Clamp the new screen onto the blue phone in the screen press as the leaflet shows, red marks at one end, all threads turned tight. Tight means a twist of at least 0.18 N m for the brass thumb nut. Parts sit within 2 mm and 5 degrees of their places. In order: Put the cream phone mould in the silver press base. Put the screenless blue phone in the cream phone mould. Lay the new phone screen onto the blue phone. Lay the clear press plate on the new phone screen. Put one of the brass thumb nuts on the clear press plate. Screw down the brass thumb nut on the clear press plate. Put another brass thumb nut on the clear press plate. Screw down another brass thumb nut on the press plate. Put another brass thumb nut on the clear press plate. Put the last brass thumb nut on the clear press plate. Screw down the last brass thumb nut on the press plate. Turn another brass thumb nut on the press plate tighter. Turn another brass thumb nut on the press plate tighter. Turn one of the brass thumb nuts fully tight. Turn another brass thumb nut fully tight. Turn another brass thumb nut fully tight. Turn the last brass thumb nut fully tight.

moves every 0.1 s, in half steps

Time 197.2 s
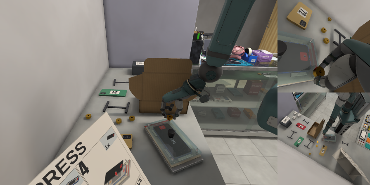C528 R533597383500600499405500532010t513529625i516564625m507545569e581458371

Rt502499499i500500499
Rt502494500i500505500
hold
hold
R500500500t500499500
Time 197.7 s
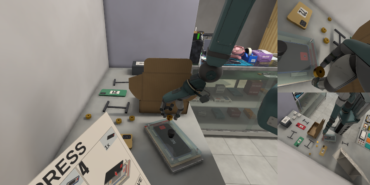C528 R533597383500600499405500532018t515524624i515569625m507545569e581458371

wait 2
Rm500500502
Rm499500502
Rm499500502
Rt500497500i500504500m499500502
Rm500500502
hold
Ri500501500m500499501
R500492500m500499501
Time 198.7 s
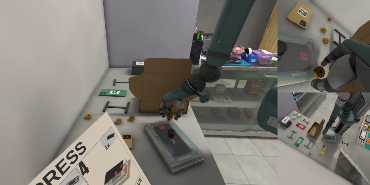C528 R533597383500600499405500532022t515521624i515573626m506545573e581458371

R500480500
R502468501
R500460500
R500466500
hold
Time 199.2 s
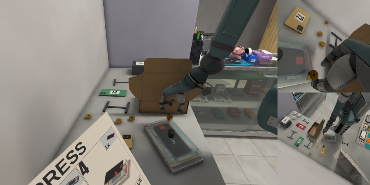C528 R533589383500600499405500532022t515521624i515573626m506544574e588453369

hold
hold
R483484504501498503500
R462472508502498505500
R434474512504498510500
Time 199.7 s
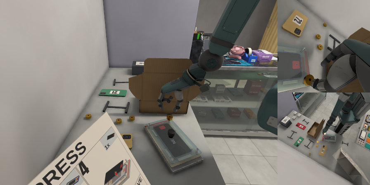C528 R531587384499600500405499532022t515521624i515573626m506544574e590452368

R413484516505498515500
R402494517506496518500
R400498516506496518500
R401500515506496518500
R399500514505496519500
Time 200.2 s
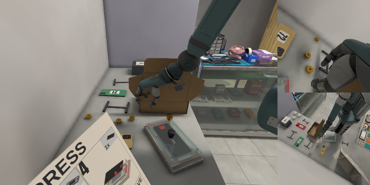C528 R505584388485599505405484528022t515521624i515573626m506544574e580458369

R399500514505498519500
R399500514505498519500
R400502512505496519500
R400502510505496519500
R400502510505496519500
